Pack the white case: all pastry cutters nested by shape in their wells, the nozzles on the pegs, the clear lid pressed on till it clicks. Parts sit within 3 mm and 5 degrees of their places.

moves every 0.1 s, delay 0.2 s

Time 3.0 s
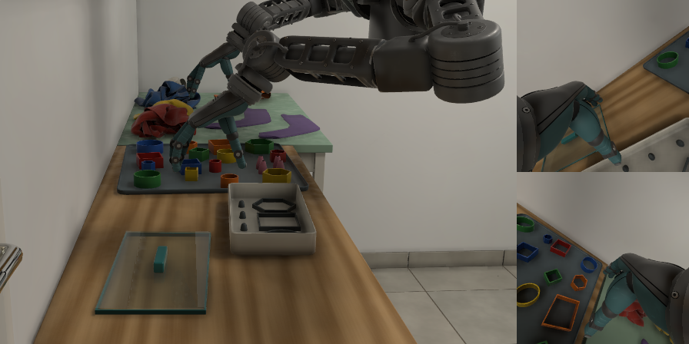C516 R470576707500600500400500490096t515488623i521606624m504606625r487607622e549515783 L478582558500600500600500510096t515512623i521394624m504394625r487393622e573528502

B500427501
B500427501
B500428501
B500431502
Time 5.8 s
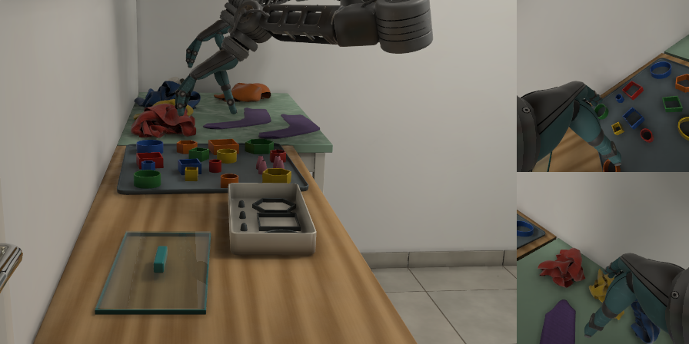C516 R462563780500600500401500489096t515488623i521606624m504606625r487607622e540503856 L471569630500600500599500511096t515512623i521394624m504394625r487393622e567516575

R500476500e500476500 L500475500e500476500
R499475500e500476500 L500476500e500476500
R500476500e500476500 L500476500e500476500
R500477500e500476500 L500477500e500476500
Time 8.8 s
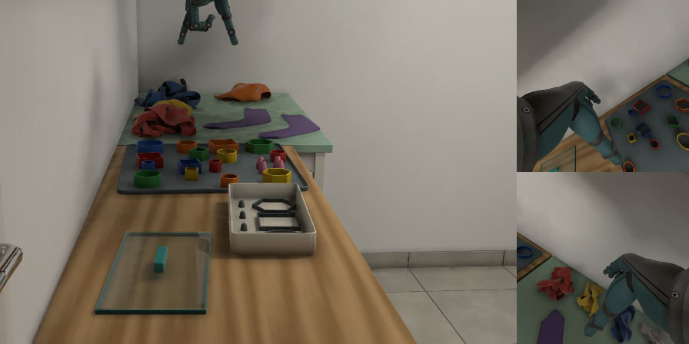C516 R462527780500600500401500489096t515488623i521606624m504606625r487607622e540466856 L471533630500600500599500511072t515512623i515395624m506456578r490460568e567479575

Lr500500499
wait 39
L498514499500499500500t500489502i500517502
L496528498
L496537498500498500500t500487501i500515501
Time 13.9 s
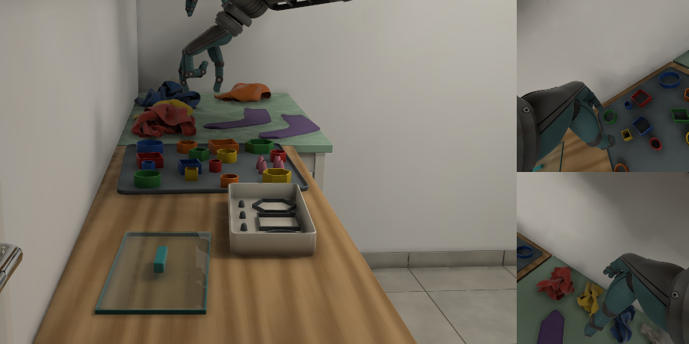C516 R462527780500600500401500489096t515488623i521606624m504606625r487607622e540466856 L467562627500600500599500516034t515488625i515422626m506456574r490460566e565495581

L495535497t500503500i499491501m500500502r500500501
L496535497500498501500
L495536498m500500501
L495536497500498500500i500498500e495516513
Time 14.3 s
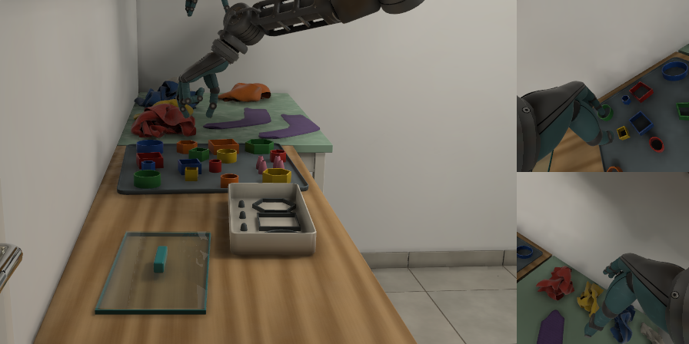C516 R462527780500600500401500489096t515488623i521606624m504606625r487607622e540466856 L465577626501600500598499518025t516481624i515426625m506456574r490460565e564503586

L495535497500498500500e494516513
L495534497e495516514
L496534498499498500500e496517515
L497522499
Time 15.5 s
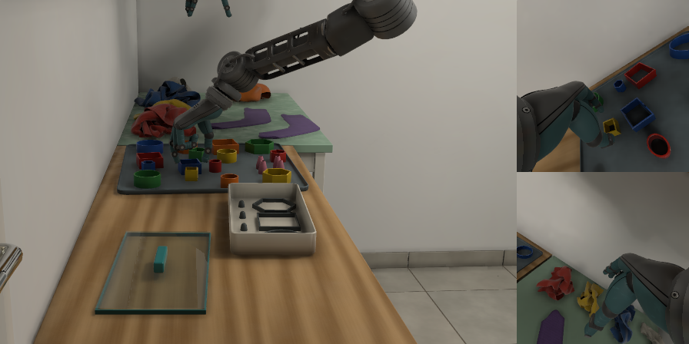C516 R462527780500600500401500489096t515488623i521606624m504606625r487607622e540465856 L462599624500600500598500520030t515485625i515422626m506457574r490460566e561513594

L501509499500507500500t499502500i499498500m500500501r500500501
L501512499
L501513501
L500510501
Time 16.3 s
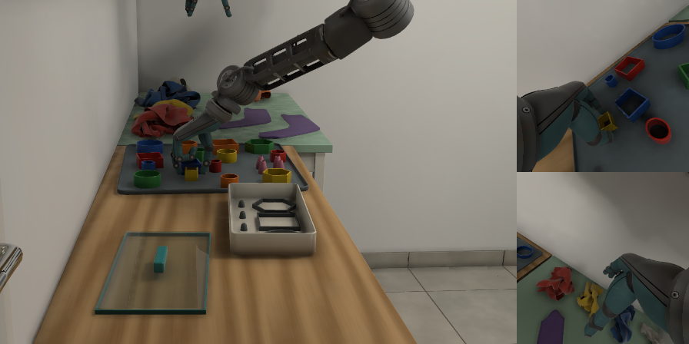C516 R462527780500600500401500489096t515488623i521606624m504606625r487607622e540465856 L462606624500600500600500506024t515480624i515426625m506457575r490460566e559513594

Lt500495500i500504500
hold
Li500505500
Lt500496500i500505500
Lt500497500i500505500
Lt500497500i500505500
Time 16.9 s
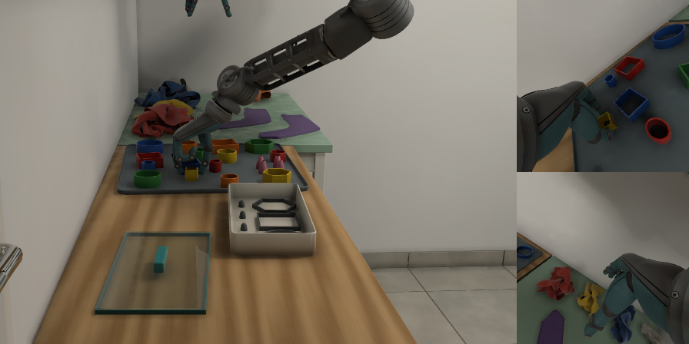C516 R462527780500600500401500489096t515488623i521606624m504606625r487607622e540465856 L462606624500600500600500506017t515476624i515430625m506457575r490460566e559513594

Lt500501500i500501500
Lt500494498i501507498m500500498r500500499
Lt501486496i502513496m500500497r500500497
Lt502481495i503517495m500500497
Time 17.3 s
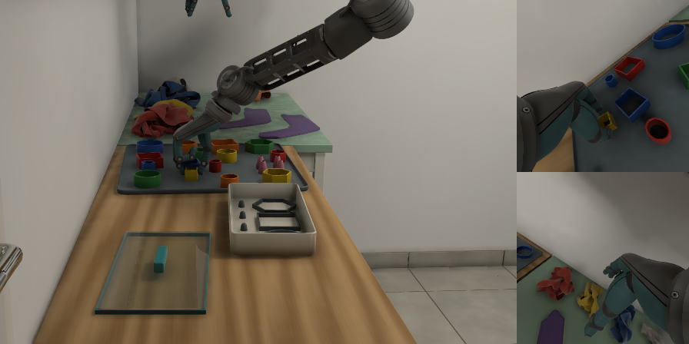C516 R462527780500600500401500489096t515488623i521606624m504606625r487607622e540465856 L462606624500600500600500506015t515474624i515433626m506457575r490460566e559513594

L500498500m500500497r500500497
L500488500i502517495m500500497r500500497
L501477499m500500497r500500497
L504470493501494500500m500500497r500500497
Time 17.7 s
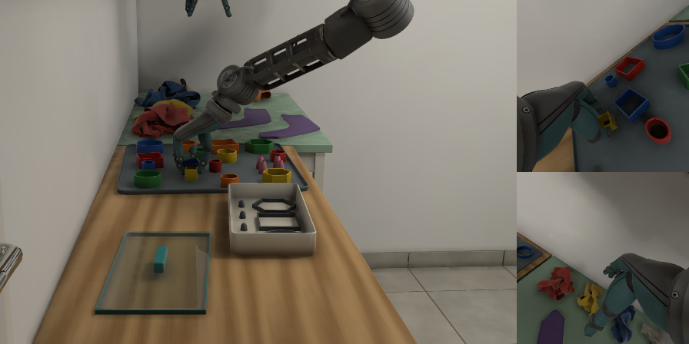C516 R462527780500600500401500489096t515488623i521606624m504606625r487607622e540465856 L462605624500600500600500506011t515472624i516434625m506456571r490460563e559513594

L508471485500487500500m500500497r500500497
L514480477500483499500
L518490472500481500500m500500497r500499497e516488489
L520497468500480500500
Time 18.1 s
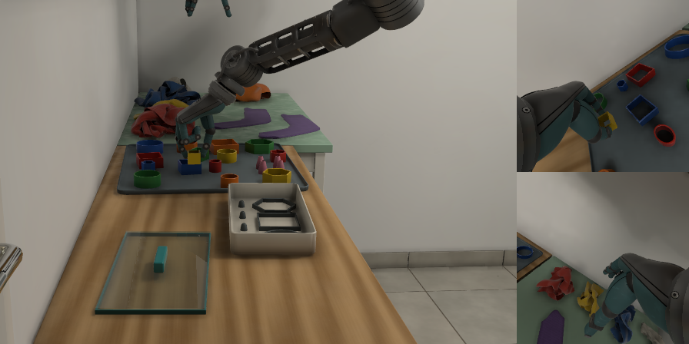C516 R462527780500600500401500489096t515488623i521606624m504606625r487607622e540465856 L465593619500600500598500521012t515472624i515435625m507456567r490460559e565507588

L521499467500480500500
L521500468500481499500m500499498r500499499
L521500468500481499500
L520500467500480500500
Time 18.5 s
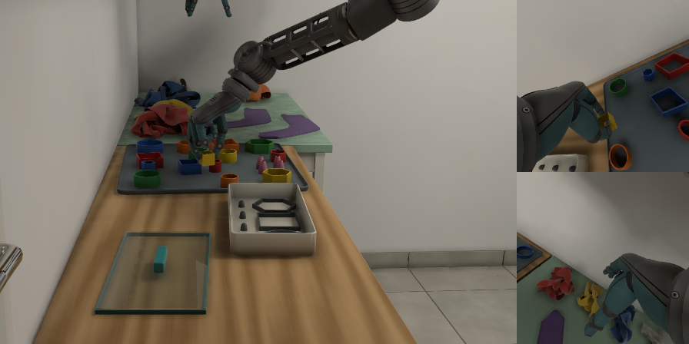C516 R462527780500600500401500489096t515488623i521606624m504606625r487607622e540465856 L474593606500600501588500547012t515472624i515435625m507456564r490459557e571503585

L520501467499480500500r500499499
L521501467499480500500
L521500468500480500500
L521500468500480500500
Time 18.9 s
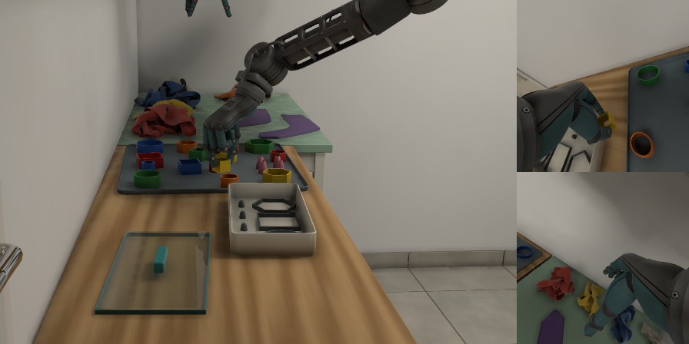C516 R462527780500600500401500489096t515488623i521606624m504606625r487607622e540465856 L482593594500600500574500567012t515472624i515435625m507455563r490458556e575500583

L520500468500481499500e504489494
L520500467499481499500e503489494
L520500467499480499500
L521500467500480500500
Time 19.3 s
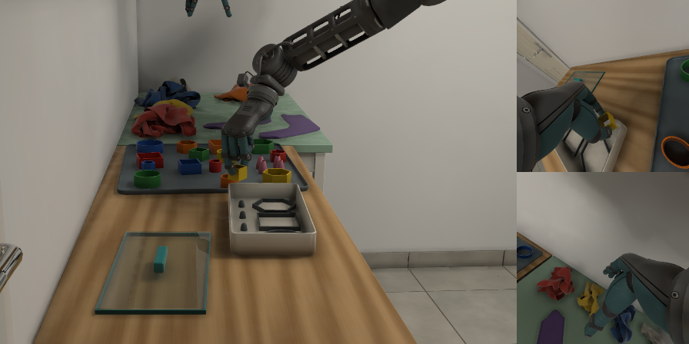C516 R462527780500600500401500489096t515488623i521606624m504606625r487607622e540465856 L492593580500600500550500586012t515472624i515435625m507455563r490457555e579495581

L521500468500480500500
L521500467500480499500
L521501468499480499500
L520502468499481500500
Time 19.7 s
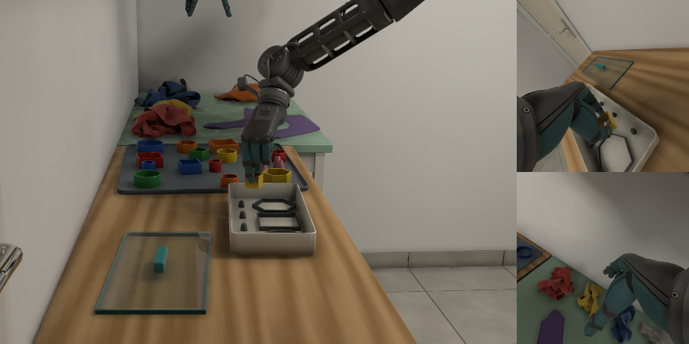C516 R462527780500600500401500489096t515488623i521606624m504606625r487607622e540465856 L499593568500600501527500596012t515472624i515435625m507455563r490457555e580492580

L519504469500481500500
L514506476500485500500
L509508486500490500500
L504506495500495499500
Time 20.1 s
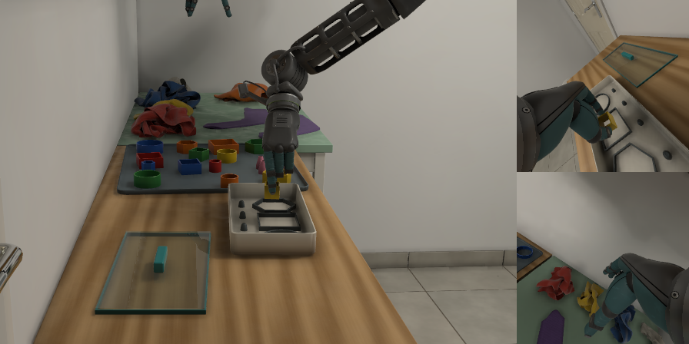C516 R462527780500600500401500489096t515488623i521606624m504606625r487607622e540465856 L508594556500600501500499600012t515472624i515435625m507455563r490457555e581490579

hold
L499500500499500500500
hold
hold
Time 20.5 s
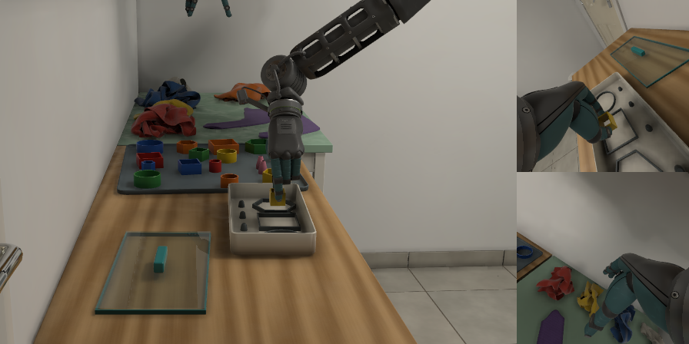C516 R462527780500600500401500489096t515488623i521606624m504606625r487607622e540466856 L509596554500600501494499600012t515472624i515435625m507455563r490457555e581492580

L501503499
L502507498500499500500
L502514498
L501520500
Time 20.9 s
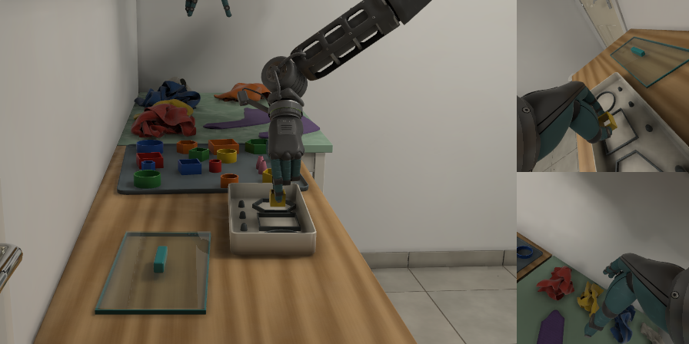C516 R462527780500600500401500489096t515488623i521606624m504606625r487607622e540466856 L510597553500600500494500600012t515472624i515435625m507455563r490457555e581493580

L501520500
L500516501
L500509500
L500505500
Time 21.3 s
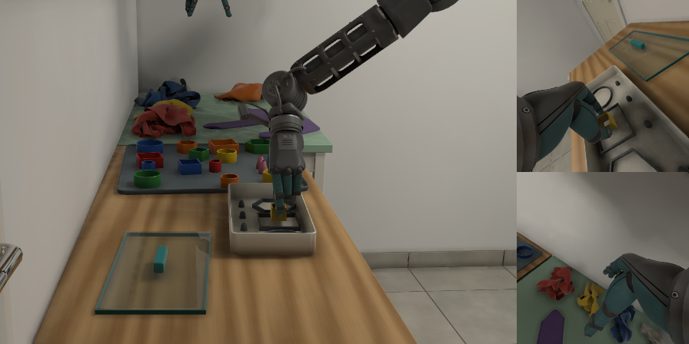C516 R462527780500600500401500489096t515488623i521606624m504606625r487607622e540466856 L510604553500600500493500600012t515472624i515435625m507455563r490457555e580500584

L500502499
hold
hold
hold
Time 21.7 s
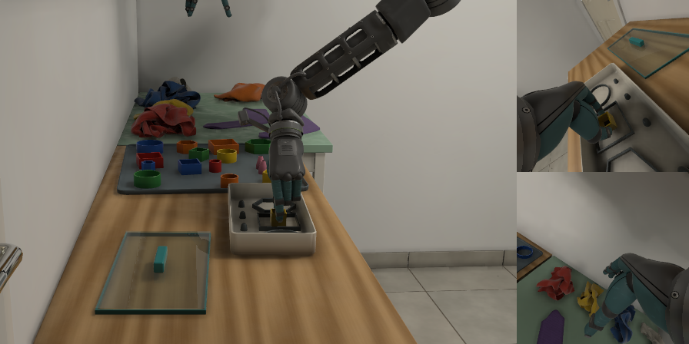C516 R462527780500600500401500489096t515488623i521606624m504606625r487607622e540466856 L510606553500600500493500600012t515472624i515435625m507455563r490457555e580501584

hold
Lt500487497i502513496
Lt500496499i501504499
Lt500501500i500499500
Lt500503500i500497500
Lt501505500i500495500
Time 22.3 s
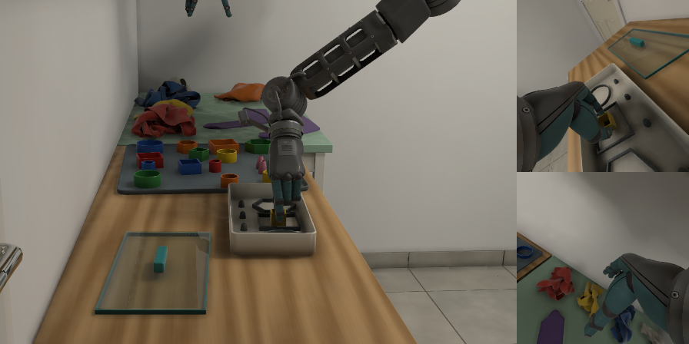C516 R462527780500600500401500489096t515488623i521606624m504606625r487607622e540466856 L510606553500600500493500600014t515473624i515434625m507455563r490457555e580501584

L500497500t500517500i500482500m500501505r500502505
L500487500i500484500m500502507r500502507
L499477502t500511500i500489500m500502507r500502508e501478489
L495471514500502500500m500500506r500501506
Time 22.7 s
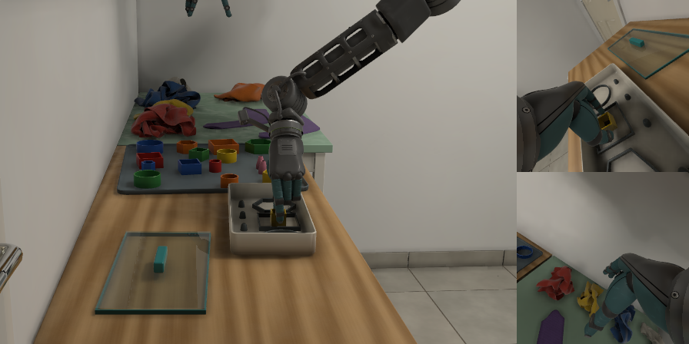C516 R462527780500600500401500489096t515488623i521606624m504606625r487607622e540466856 L510604553500600500493500600034t515487624i515419625m507457567r490459559e581500583

L489471529500505500500
L484482544501506500500m500499503r500500502
L481493550501506500500
L479499553501506500500
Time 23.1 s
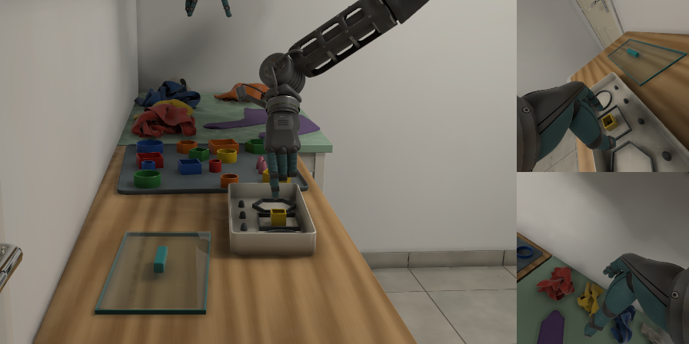C516 R462527780500600500401500489096t515488623i521606624m504606625r487607622e540465856 L507594561500600500498500600039t515490624i515416625m507457573r490460565e581493580

L479500554500506500500
L479500553500506500500
L479500553500506500500e486527517
L479500553500506500500e483526518
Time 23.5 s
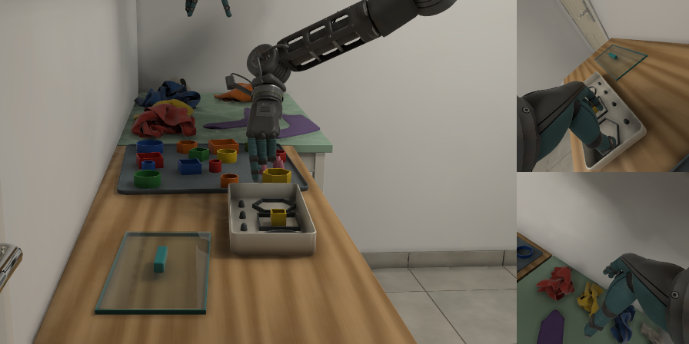C516 R462527780500600500401500489096t515488623i521606624m504606625r487607622e540465856 L498593582500600500506500600039t515491624i515416625m507456574r490460566e579501584

L479500553500506500500e482526521
L480500553500506500500e482526523
L480500553500506500500e481524525
L480500553500505500500e479523526
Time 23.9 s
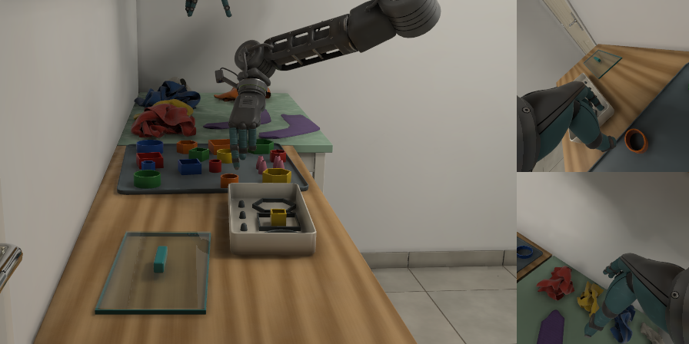C516 R462527780500600500401500489096t515488623i521606624m504606625r487607622e540466856 L489593603500600500514500599039t515491624i515416625m507456574r490460566e572512591

L479500553500506500500
L480500553500506500500
L480500552500506500500
L480500552500506501500
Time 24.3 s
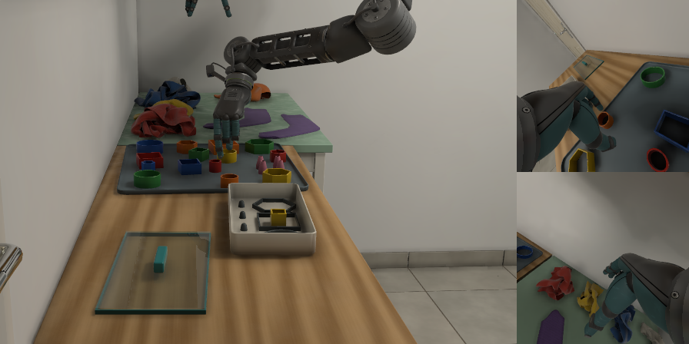C516 R462527780500600500401500489096t515488623i521606624m504606625r487607622e540466856 L480593624500600500522500598039t515491624i515416625m507456574r490460566e563521602

L479500553500506501500e475512532
L480500553501506500500e473509533
L479500552500506500500e474507535
L480503552500506500500e475507537
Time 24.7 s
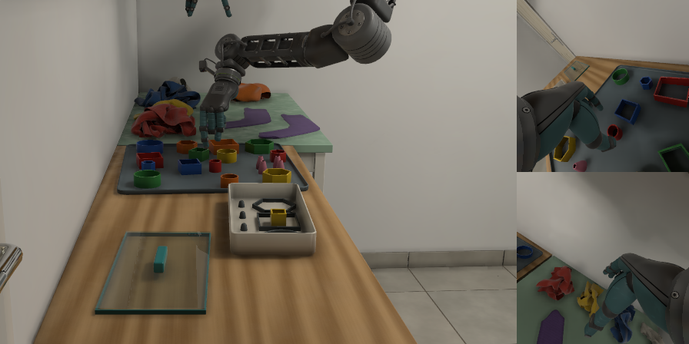C516 R462527780500600500401500489096t515488623i521606624m504606625r487607622e540465856 L472593645500600500530500595039t515491624i515416625m507456574r490460566e553528615

L482507550500505500500e477505537
L486514536501504500500
L492518521501503501500
L498514507500502501500
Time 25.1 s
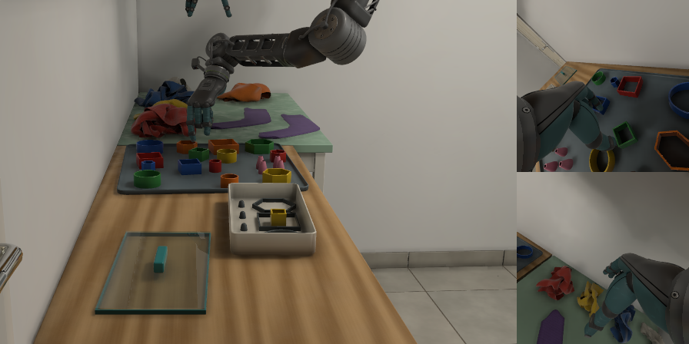C516 R462527780500600500401500489096t515488623i521606624m504606625r487607622e540465856 L462596667501600500538500593039t515491624i515416625m507456574r490460566e541531632

L500506502
hold
hold
hold
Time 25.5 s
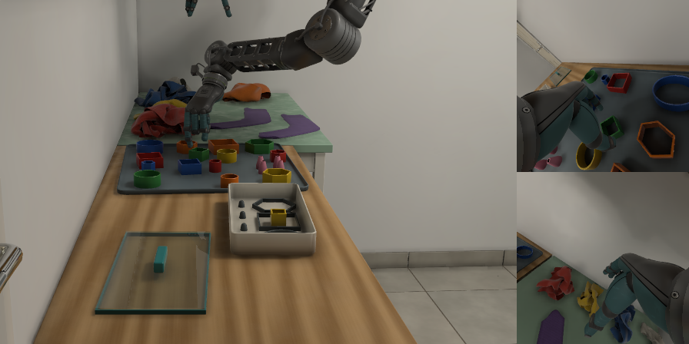C516 R462527780500600500401500489096t515488623i521606624m504606625r487607622e540465856 L462599669500600500540500592039t515491624i515416625m507456574r490460566e540531635

hold
L502503500t500495500i500505500
L504507501
L503512501i500505500
L501514501t500496500i500505500
L500512500i500505500
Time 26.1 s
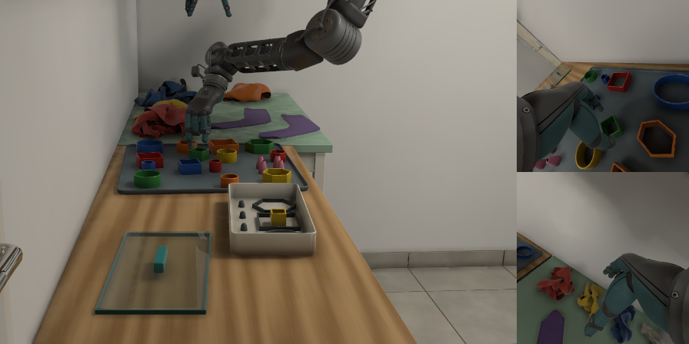C516 R462527780500600500401500489096t515488623i521606624m504606625r487607622e540465856 L462601669500600500539500592034t515487624i515420625m507456574r490460566e541532635

L500508500t500496500i500505500
L500504500t500496500i500505500
Lt500496500i500505500
Lt500496500i500505500
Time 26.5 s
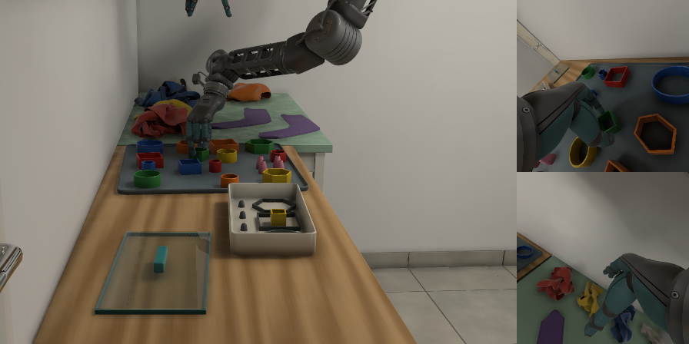C516 R462527780500600500401500489096t515488623i521606624m504606625r487607622e540465856 L463606669500600500539500592027t515483624i515426625m507456574r490460566e541532637

Lt500496500i500505500
Lt500498500
Lt500491499i501510498m500500498r500500499
Lt501484496i502516495m500500497r500500497
L500498500t501481495i502518494m500500497
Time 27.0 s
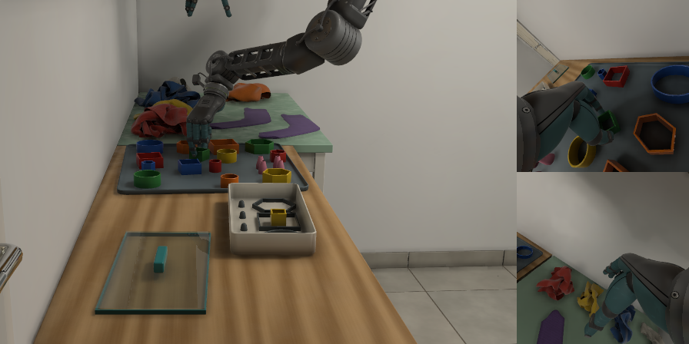C516 R462527780500600500401500489096t515488623i521606624m504606625r487607622e540465856 L463606669500600500539500592022t515480625i515430626m507456574r490460566e541532637

L500489500t502479495i503519494m500500497r500500497
L501477498t501480495m500500497r500500497
L505469487500498499500m500500497
L510469474500496499500m500500497r500500497e509495471
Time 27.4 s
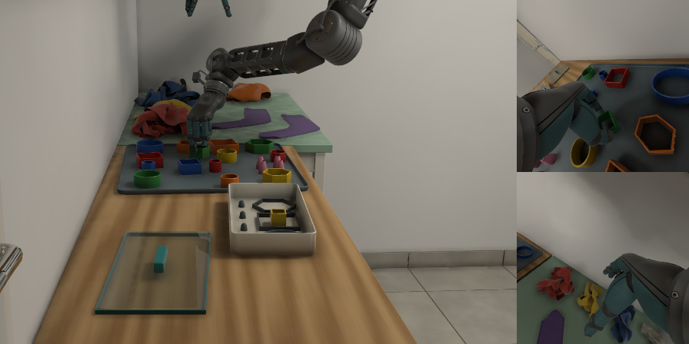C516 R462527780500600500401500489096t515488623i521606624m504606625r487607622e540465856 L463603669500600500539500592020t515479624i515432625m507456570r490460562e541532636

L515480460500495500500e515494464
L518491451500494500500i502519495m500500497r500499497e521493462
L520499447500494499500e524492463
L519500447500494499500m500500497r500499498e524490465
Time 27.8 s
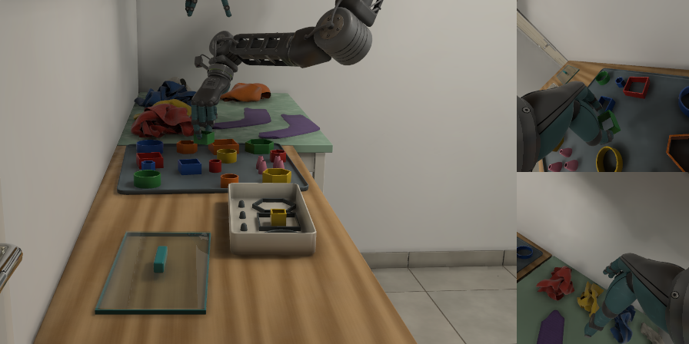C516 R462527780500600500401500489096t515488623i521606624m504606625r487607622e540465856 L467593658500600500535500594020t515479624i516432625m507456567r490460559e545531626

L519501447500494500500e525488466
L520501447500494500500m500499498r500499499e525486467
L520500447500494500500e524484469
L520500447500494499500e523482470
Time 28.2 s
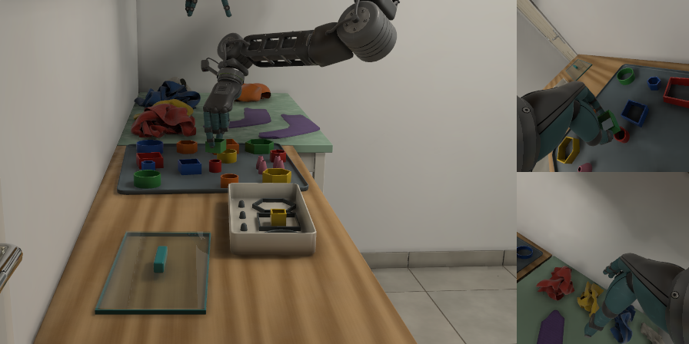C516 R462527780500600500401500489096t515488623i521606624m504606625r487607622e540465856 L476593636500600500526500596020t515479624i515431625m507456563r490459557e556527612

L520500447499494499500e522480472
L520501447499494500500e521478473
L520500447500494500500
L520500447500494500500
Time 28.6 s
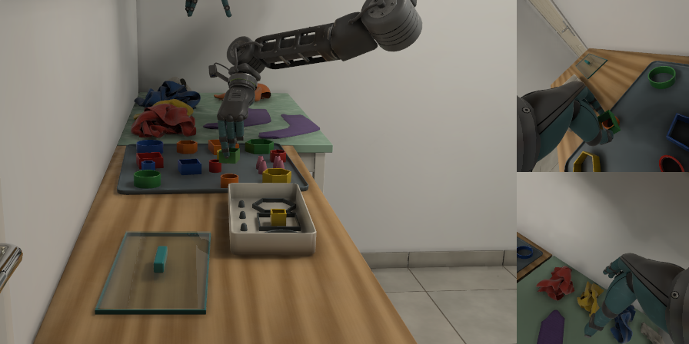C516 R462527780500600500401500489096t515488623i521606624m504606625r487607622e540465856 L485592615500600500518500598020t515479624i515431625m507455563r490458556e566519599

L520500447500494500500
L519500448500494500500
L519500447500494500500
L520500447500494500500e510472482
